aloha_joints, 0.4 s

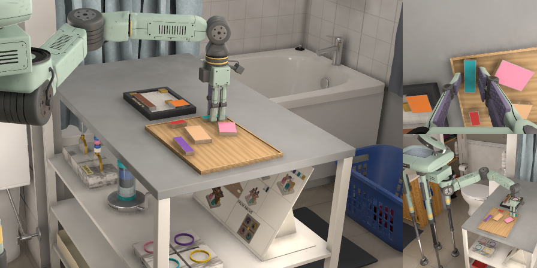R joints -52 103 94 78 76 89 -19, 809 135 33, 0 0 -100, -11 -99 0, 35. Torso joints 612. Base. Camera -120 -1435 745, 45 80 -39, 88 -48 4
[-0.916, 1.798, 1.645, 1.367, 1.335, 1.545, -0.332, 0.30, 0.612, 0.000, 0.000, 0.000]

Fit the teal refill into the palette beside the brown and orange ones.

[-0.916, 1.798, 1.645, 1.366, 1.335, 1.545, -0.332, 0.16, 0.612, 0.000, 0.000, 0.000]
